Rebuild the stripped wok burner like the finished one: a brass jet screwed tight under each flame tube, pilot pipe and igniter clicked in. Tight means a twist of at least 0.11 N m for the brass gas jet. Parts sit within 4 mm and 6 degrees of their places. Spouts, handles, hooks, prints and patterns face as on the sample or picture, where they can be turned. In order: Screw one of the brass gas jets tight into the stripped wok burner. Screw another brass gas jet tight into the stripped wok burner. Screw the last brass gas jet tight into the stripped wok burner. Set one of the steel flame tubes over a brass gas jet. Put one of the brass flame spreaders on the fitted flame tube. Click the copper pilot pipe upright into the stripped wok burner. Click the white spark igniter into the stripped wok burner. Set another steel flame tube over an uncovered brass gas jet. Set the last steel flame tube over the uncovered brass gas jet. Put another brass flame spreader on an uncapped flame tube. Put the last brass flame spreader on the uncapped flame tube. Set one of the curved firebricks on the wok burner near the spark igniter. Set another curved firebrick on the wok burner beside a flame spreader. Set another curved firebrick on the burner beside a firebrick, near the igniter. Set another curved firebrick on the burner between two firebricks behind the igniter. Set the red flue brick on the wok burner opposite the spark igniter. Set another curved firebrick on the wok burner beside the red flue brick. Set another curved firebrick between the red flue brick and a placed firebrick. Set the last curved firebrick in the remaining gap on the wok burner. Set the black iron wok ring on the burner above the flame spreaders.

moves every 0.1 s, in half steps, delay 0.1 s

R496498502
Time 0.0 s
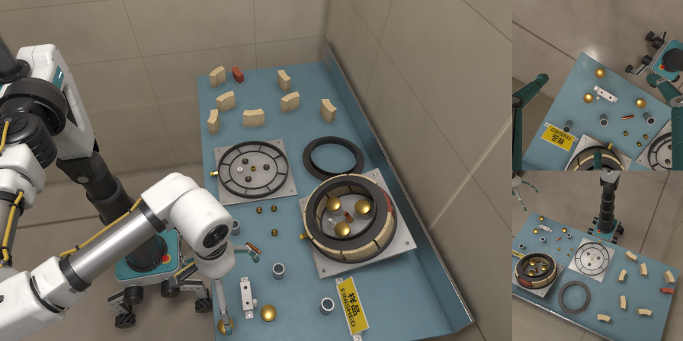C552 R469693316500600500483500599175t500404700i583548700m417548700e385629281

R499502509500498500500t500506500i495497500m505497500
R505508519500496500500t500512500i490494500m510494500
R514522542500492500500t500512500i490494500m510494500
R526538565500486500500t500511500i491495500m509495500
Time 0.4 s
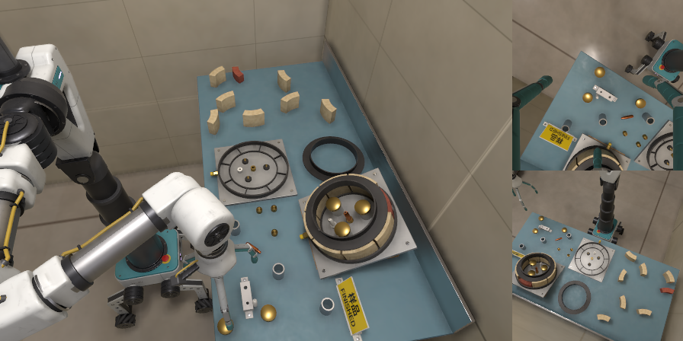C552 R470694318500600500482500598161t500413700i575543700m425543700e386629281

R535554589500482500500t500511500i490495500m510495500
R543566606500478500500t500511500i490495500m510495500
R546574617500476500500t500511500i491495500m509495500
R548576621501474498500t500511500i491494500m509494500
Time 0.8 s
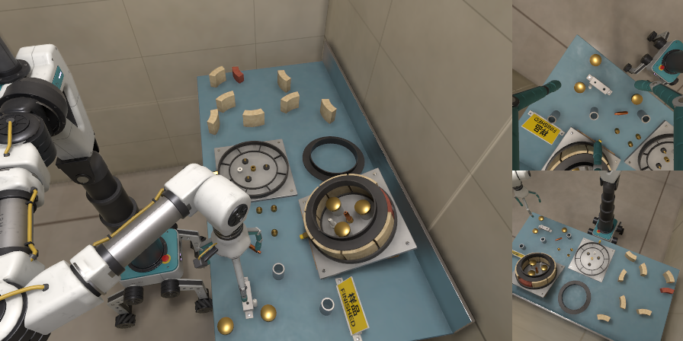C552 R478705335499600500469500595131t500429700i562536700m438536700e401633286

R548576621499474497500t500511500i491494500m509494500
R546576620501474498500t500511500i490494500m510494500e591534554
R545576621501474498500t500511500i490495500m510495500
R548574621501474498500t500511500i490494500m510494500
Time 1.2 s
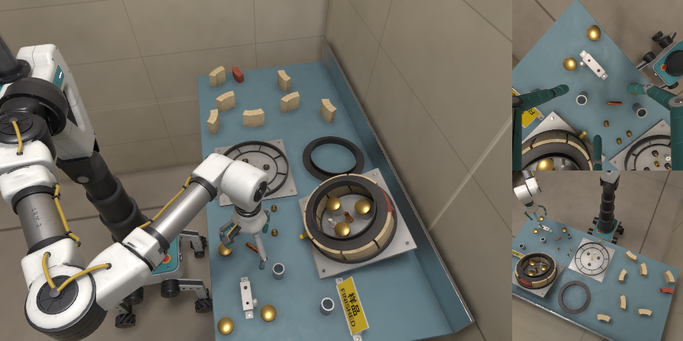C552 R487719356499600500455500589103t500443700i550529700m450529700e418639296

R548574621501474498500t500511500i490494500m510494500
R548574621499474497500t500512500i490494500m510494500
R544580616499474497500t500512500i490494500m510494500
R541588609501474498500t500512500i490494500m510494500
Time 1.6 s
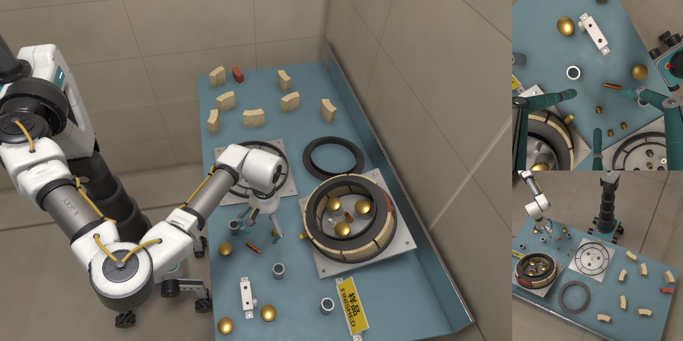C552 R496733376499600500441500581073t500458700i538522700m462522700e434648311

R535592592501476498500t500512500i489494500m511494500
R525596570501480498500t500512500i489494500m511494500e538544568
R516596547501486498500t500506500i491495500m509495500
R508596529501490498500t500504500
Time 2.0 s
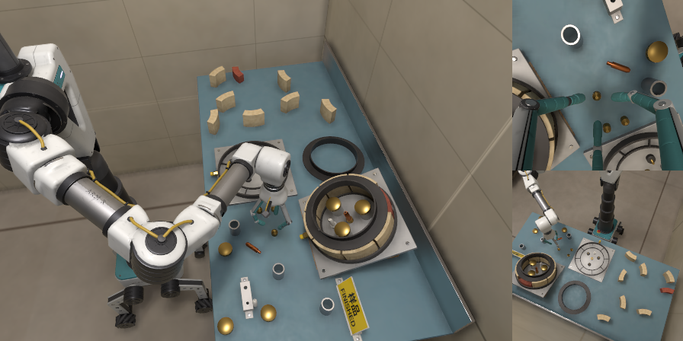C552 R501748389499600500432500573047t500472700i526515700m473515700e441654321

R503584514501492498500t500504499i496497499m504497499
R501564505t500510498i490494497m510494497
R498538503t500501500i499500500m501500500
Rt500497501
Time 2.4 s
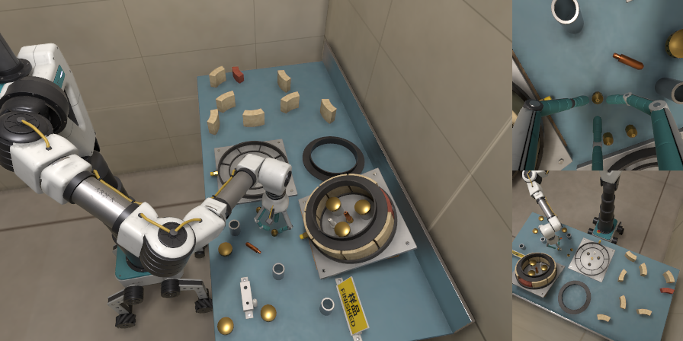C552 R502762392499600500429499570028t500479698i518510698m482510698e442661327

hold
Rt500498500i502501500
Rm499500500
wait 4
R496494502
hold
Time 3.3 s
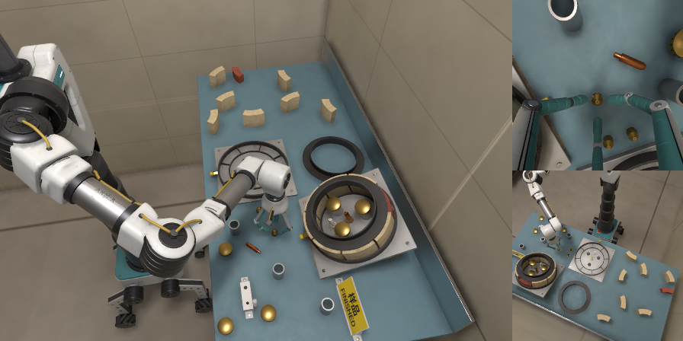C552 R502763392500600500429500570038t500474699i522513699m478513700e442662328

hold
hold
R499498502
R500504500498498499500
R498512499
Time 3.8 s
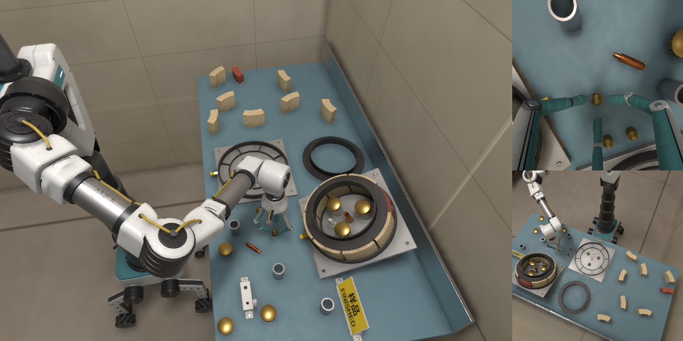C552 R502763392500600500429500570038t500474699i522513699m478513700e442662328

R498524499
R497530501t500503500i498499500m503499500
R497530501t500505500i496498500m505497500
R497524501
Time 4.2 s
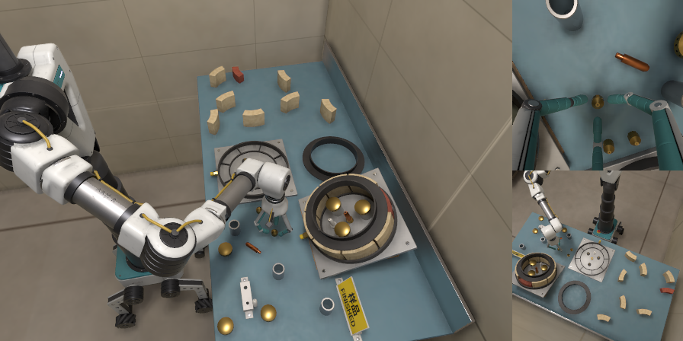C552 R502767391500600500428500569036t500476699i521512699m479512700e442664329

R497516501t500505500i496498500m504497500
R497510501t500505500i496498500m504497500
Rt500505500i497498500m504498500
Rt500505500i497498500m505498500
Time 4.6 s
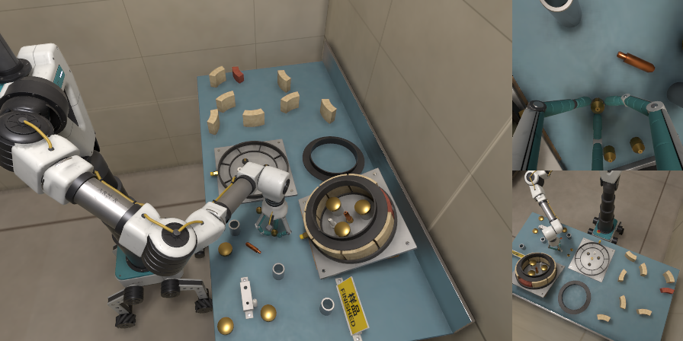C552 R502770391500600500428500570024t500482699i517510699m484509700e442665330

Rt500499500i496497500m501500500
Rt500503499i496497499m505497498
Rt500508497i490494496m510493496
Rt500512496i488494495m514491494
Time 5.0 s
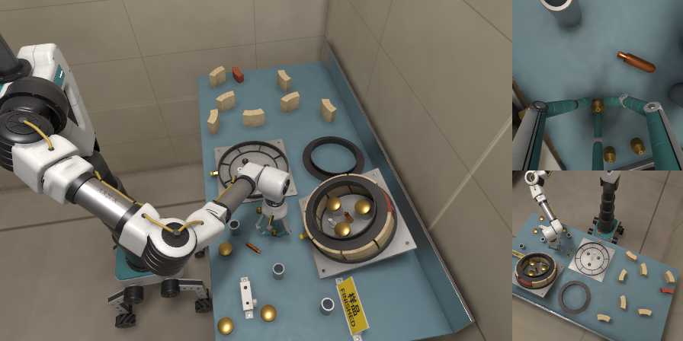C552 R502770391500600500428500570021t500483700i515508700m486508700e442665330

R498490503500498500500t500509497i490495496m510493496
R498476503500494500500
R494452513500482500500
R488430530500466500500
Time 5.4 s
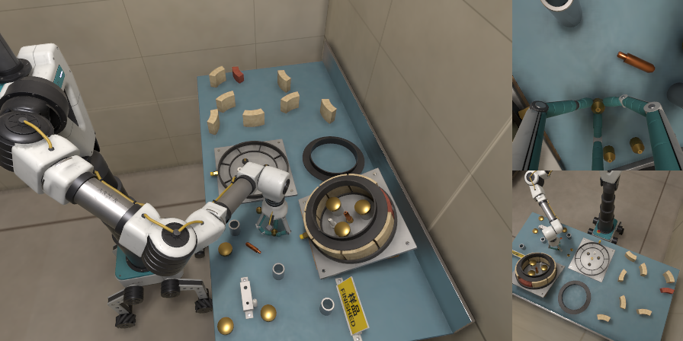C552 R502769391500600500427500568019t500485699i514508699m487508699e442664329

R480424556500446500500e519464507
R470436583500428500500e527470526
R463458606500416500500t500510497i488494495m512491495e531482545
R458476622500412500500t500511497i486493495m514490495e534492563
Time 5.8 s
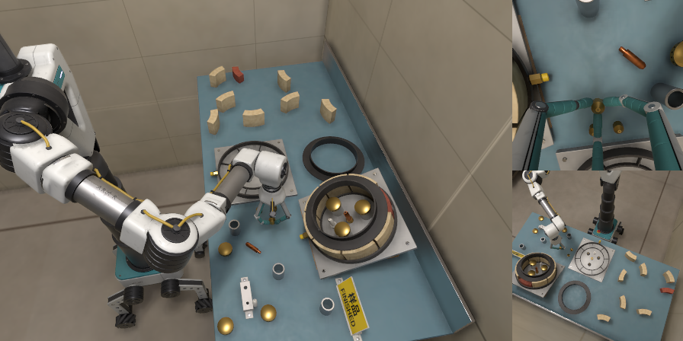C552 R499758401500600500408500540019t500485699i514508699m487508699e446659332

R455490632500410500500t500512496m515490494
R453494635500410500500t500508498i491495497m510493496
R453498635500410500500
R453498635500412500500
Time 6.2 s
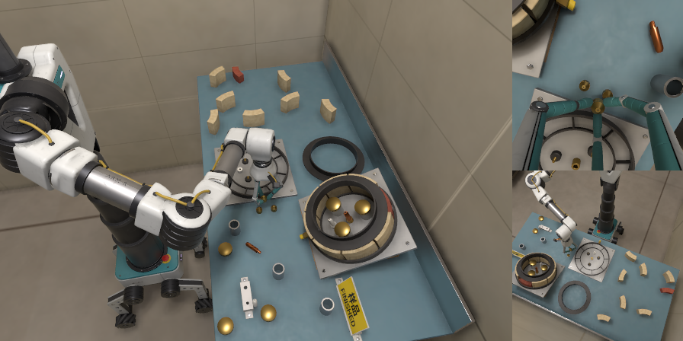C552 R491756424500600500401500487019t500485699i514508699m487507699e452659347

R453498635500412500500
R454498633500410500500
R453498635500412500500
R452498640501414498500e511494619
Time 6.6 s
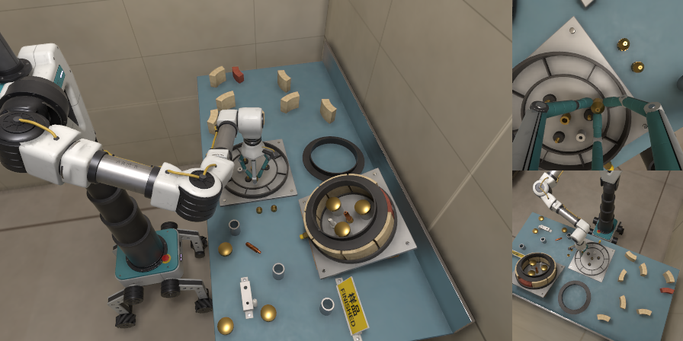C552 R484756447500600500422500438019t500485699i514508699m487507699e456660366

R452504632501418498500
R460510616503422499500
R469518584502438501500
R482524552500458500500
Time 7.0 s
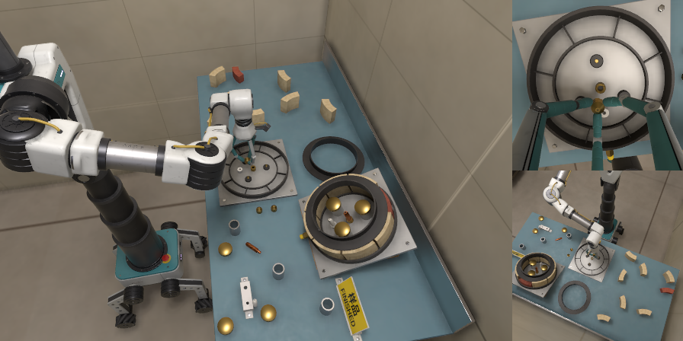C552 R477757469500600500460500408019t500485699i514508699m487507699e456660385

R490520524
R495512509501492498500
hold
hold
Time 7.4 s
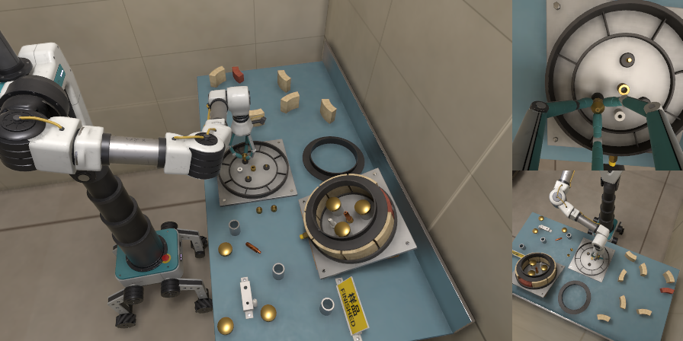C552 R475761474500600500472500404019t500485699i514508699m486507699e455661388

hold
hold
R497502501
R497504501501500503500
R499508502
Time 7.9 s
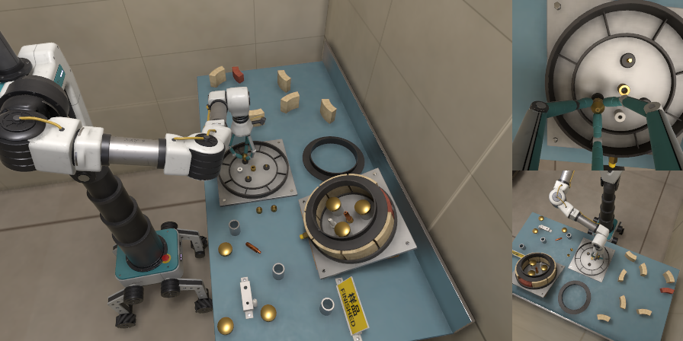C552 R475761474500600500473501404019t500485699i514508699m486507699e455661388

R498508503
R498514503
R497516501
R497512501
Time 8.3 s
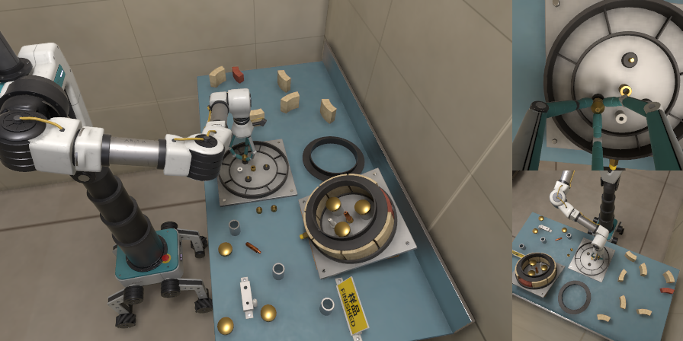C552 R475763474499600501473500404019t500485699i514508699m486507699e455663388

hold
hold
R497500501498516499500t500509497i489495496m511492496
R497500501498536499500t500510497i488494496m512492495
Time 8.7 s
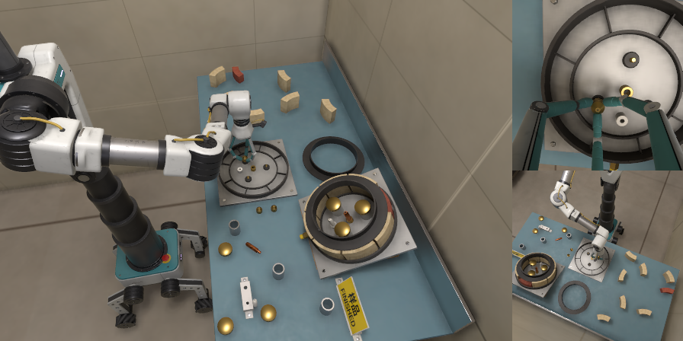C552 R475765474499600501472500404019t500485699i514508699m487507699e454664388

R497500501498570499500m512491495
R497500501498600499500
R498500499498622499500
R498500499500630500500t500511496i486493495m514490494e490526496
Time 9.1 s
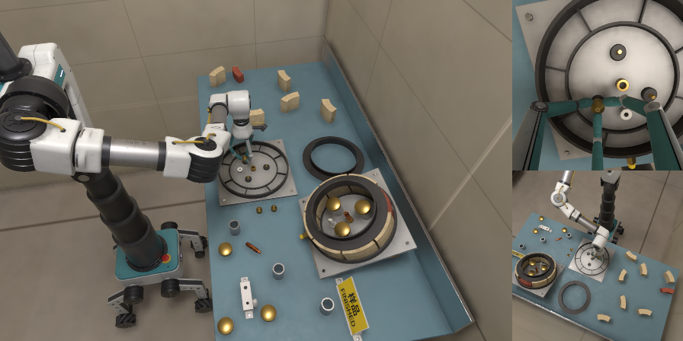C552 R475765474500600500434500425018t500485699i514508699m487507699e453667388

R498500499500632500500t500513496i484492494m516489494
R497500501500632500500t500515495i482491493m518488493
R497500501498634499500i483491493
R497500501498634499500t500514495m518488492
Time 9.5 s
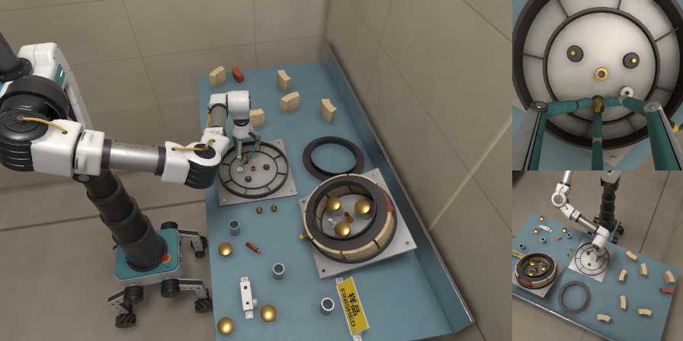C552 R475765474500600500400500494018t500485699i513508699m487507699e451672387

R497500501500634500500
R497500501500632500500e484532500
R497500501500632500500
R497500501500632500500
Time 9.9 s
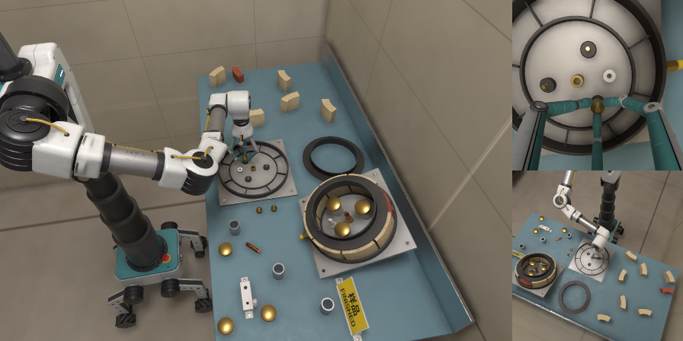C552 R475765474500600500420500560018t500485699i513508698m487507699e449677387

R497500501500632500500
R497500501500632500500
R497500501500634500500
R497500501500634500500e473536509
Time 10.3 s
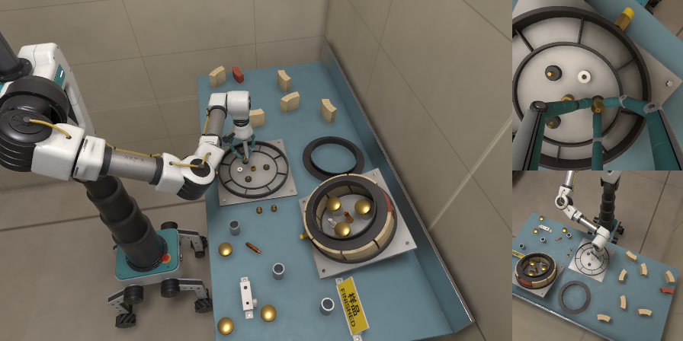C552 R475765474500600500486500599018t500485698i513508698m487507699e445683387

R497500501500634500500
R497500501500632500500
R499500502500632500500
R499500502498632499500
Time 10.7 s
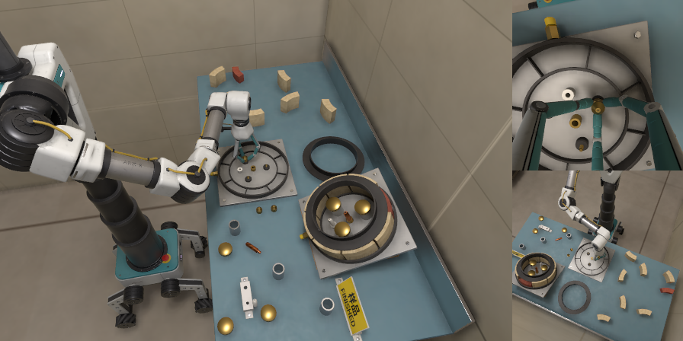C552 R475765474500600501561499579018t500485698i513508699m487507699e440690389

R499500502498632499500e465534523
R497500501500632500500
R499500502500632500500
R499500502500634500500
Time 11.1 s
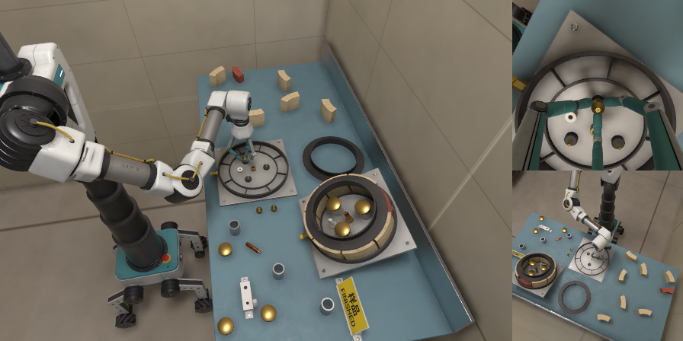C552 R475765474500600500600500503018t500485698i514508699m487507699e431698393

R499500502498634499500e458530531
R497500501498634499500
R497500501498632499500
R497502501500626500500t500510497i486493495m513491495
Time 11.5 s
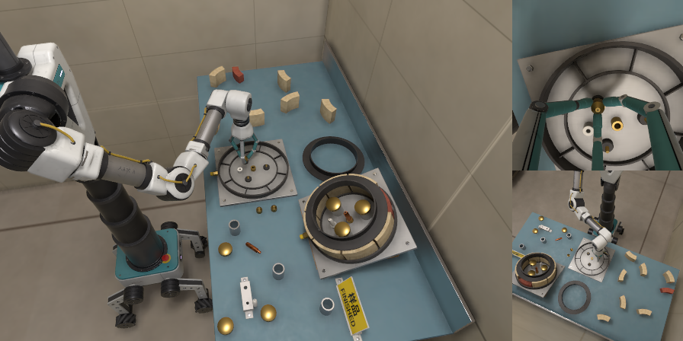C552 R475765474500600500572500430018t500485698i514508699m487507699e423703399

R497502501498590499500t500504499i495498499m504497499
R498500499498548499500t500499500i500501500m499500500
Rt500499500i501501500m499501500
R500500500500494500500t500498500i501501500m498501500e509496494
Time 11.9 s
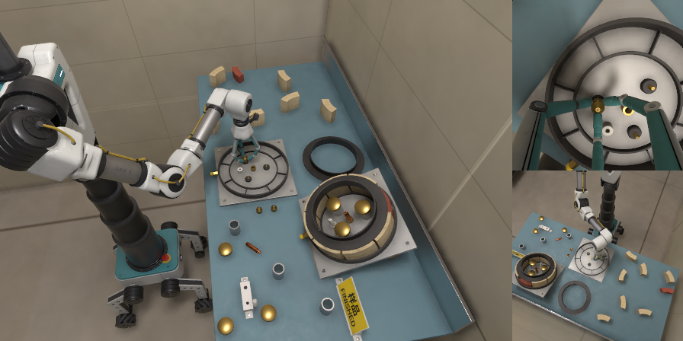C552 R475765474500600500531500405020t500484699i515508699m487508699e419705403

R499500502501452498500t500498500i502502500m498501500e524488480
R499498502501408498500t500497500i503502500m496502500
R499496502501378498500i502501500m497501500
R499496502500366500500m497501500
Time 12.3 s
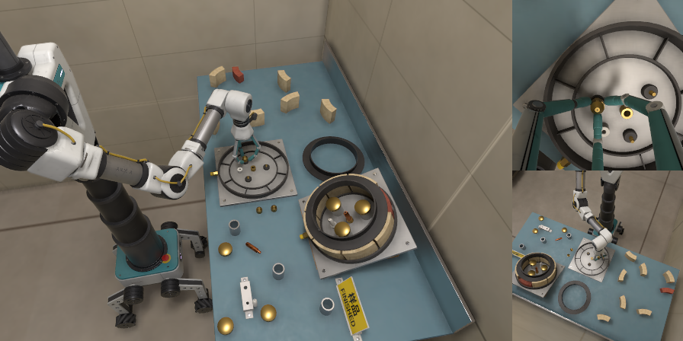C552 R475765474500600500559500419027t500480699i518510699m484510699e424703398

R499496502500364500500t500499500i501501500m498501500e553464467
R499498502500364500500t500498500m498501500
R499498502500364500500
R497498501499362502500t500499501
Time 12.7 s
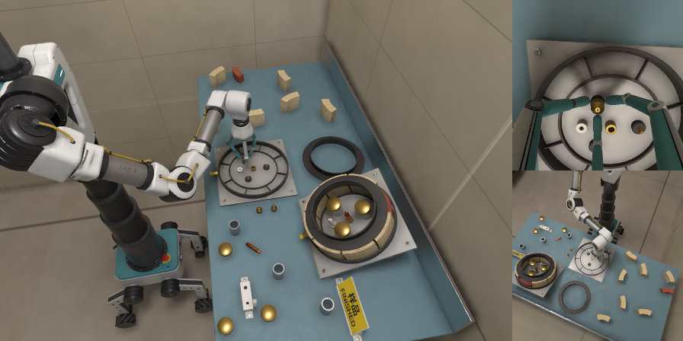C552 R475765474501600500599499487031t500478699i519511699m481511699e432697393

R497498501499362502500
R496496502499362502500e544456482
R499496502502364501500
R499496502502364501500
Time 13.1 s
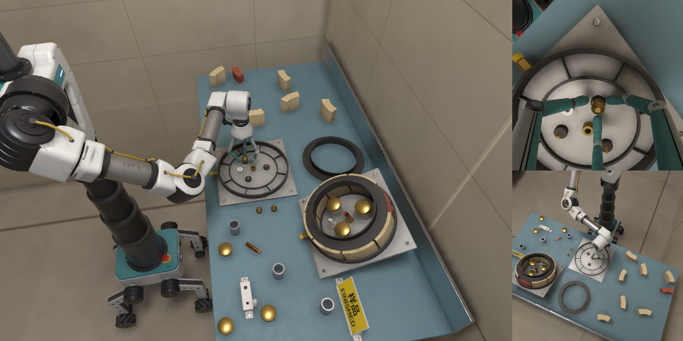C552 R475765474501600499583500556032t500477700i519511699m481511699e437692390

R497498501500364500500
R497498501500362500500
R496498502500362500500
R498498503499362502500e530454497
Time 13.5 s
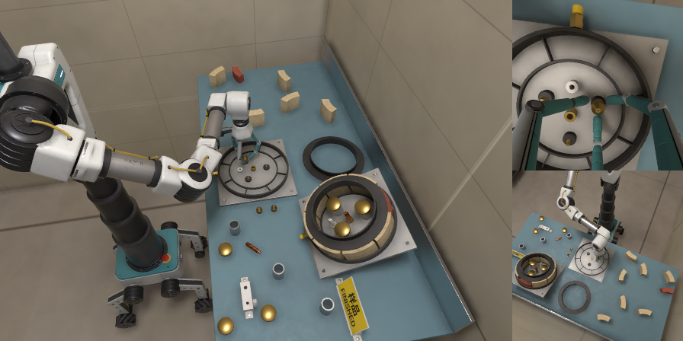C552 R475765474501600500505500600032t500477700i519511699m481511699e444684387

R499498502499364502500
R499496502500364500500
R497496501500362500500
R497496501500362500500
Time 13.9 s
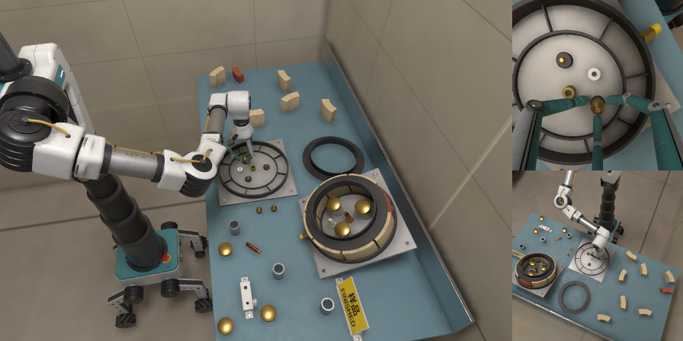C552 R475765474500600500438500579032t500477700i519511699m481511699e448678387

R497498501500362500500
R499498502500364500500
R497498501500362500500e516464505
R499498502500362500500
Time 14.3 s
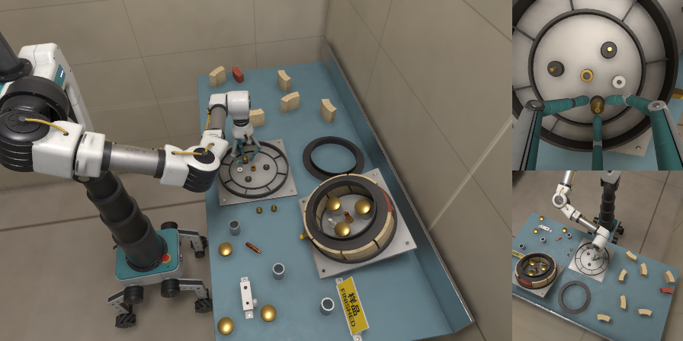C552 R475765474500600500400500508032t500477700i519511699m481511699e451672387

R497498501500362500500
R499498502500364500500
R497496501500364500500
R497498501500370500500t500504500i499499501m502499501e512468507
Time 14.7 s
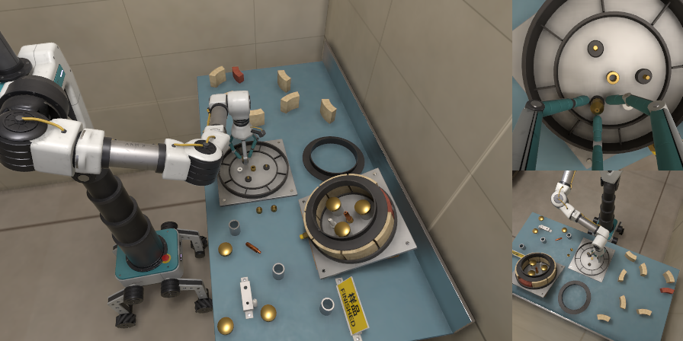C552 R475765474500600500434500425032t500477700i519511699m481511699e454666388

R497498501500408500500t500506500i497498501m504498501
Ri496498500m504498500
Rt500506500i495498500m505497500
Rt500501500i495497500m505497500
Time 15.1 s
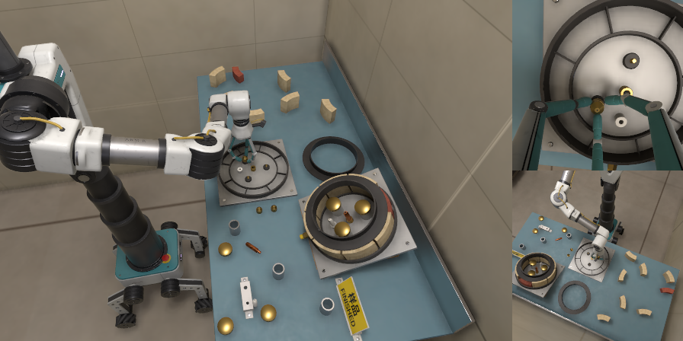C552 R475765474500600500477500403024t500482700i516509700m484509700e455662389

Ri496498500
Rt500503499i499499499m502499499
Rt500510497i492496497m509495496
Rt500516495i485492494m516491493
Rt500518493i481489492m520488491
R497498501500504500500t500517494
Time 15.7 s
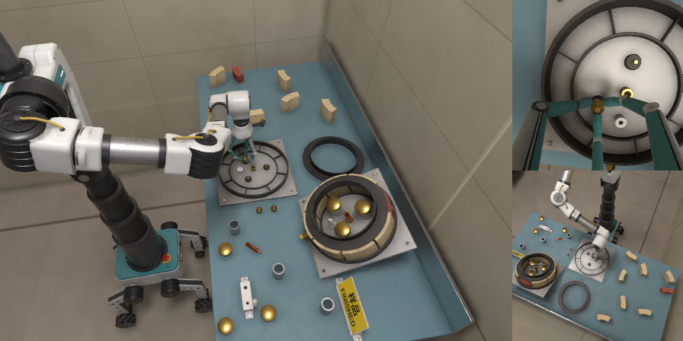C552 R475765474500600500478500402018t500485700i513508699m487508699e455662389

R497498501500516500500
R497496501500536500500
R497496501500570500500m519488492
R497498501500602500500
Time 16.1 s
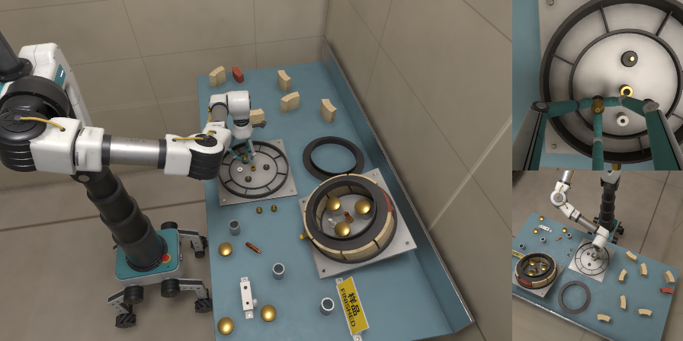C552 R475765474500600500459500409017t500485699i513507699m487508699e454664389

R497498501500622500500t500514496i484491494m515489494
R497498501498630499500t500511497i486493495m512491495
R497498501498632499500
R497498501498634499500t500514495i485492494m515490494e488526497
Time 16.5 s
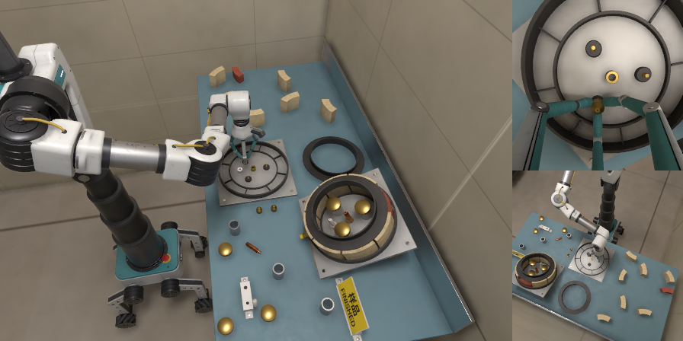C552 R475765474500600500408500461018t500485700i513508699m487508699e452669388

R497498501500634500500t500515495i483490493m517489493
R497498501500634500500t500517494i481489492m519488492
R497498501500634500500
R497498501500634500500
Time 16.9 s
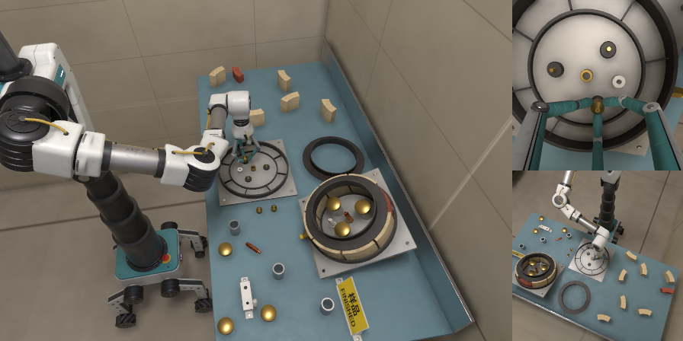C552 R475765474500600500404500529017t500485699i513507699m487508699e451673387

R497498501500634500500
R497498501500634500500e482532503
R497498501498634499500
R497498501498634499500
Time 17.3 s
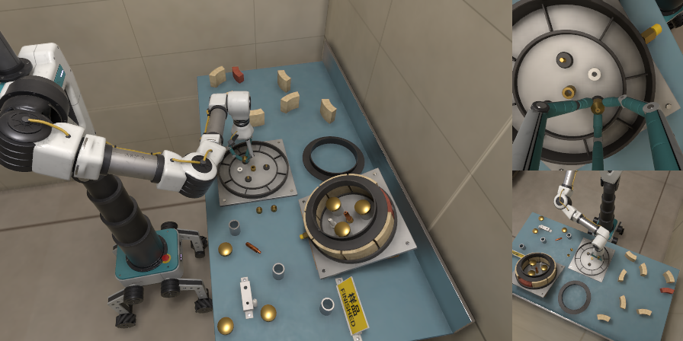C552 R475765474500600500464500593017t500485699i513508699m487508699e446680387

R497498501500634500500
R497498501500632500500
R497498501500632500500t500516495m518486492
R497498501498634499500e471536513
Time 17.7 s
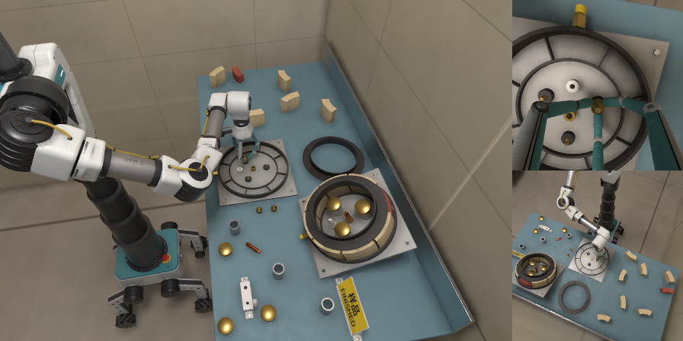C552 R475765474500600500541500591017t500486699i513508699m487508699e442688388

R497498501498634499500
R497498501498634499500
R497498501500634500500
R497498501500634500500
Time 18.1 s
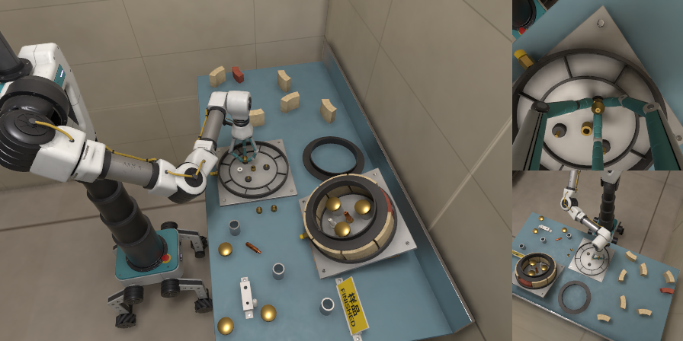C552 R475765474500600500594500534017t500485699i513508699m487508699e436694391

R498498499500634500500t500514496i482490493m516488493e461532521
R497498501498632499500t500515495i480489492m518487492
R497498501498632499500t500514495i482490493m516488493
R497498501498634499500t500516495i480489492m518487492
